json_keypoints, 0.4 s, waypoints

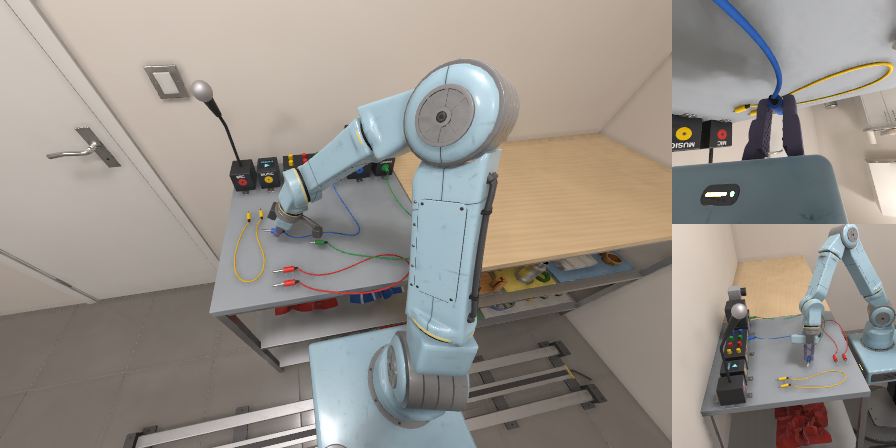R 443 259 47, 13 45 -88, -97 26 -1, 14. Camera 17 171 535, 65 -12 -75, -18 -98 0
{"arm": {"points": [427.7, 205.0, 153.0, 459.3, 254.9, 47.2, 427.0, 263.6, 46.9]}}

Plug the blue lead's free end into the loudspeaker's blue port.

{"arm": {"points": [447.6, 149.7, 177.9, 485.9, 192.8, 72.2, 468.7, 203.0, 72.0]}}
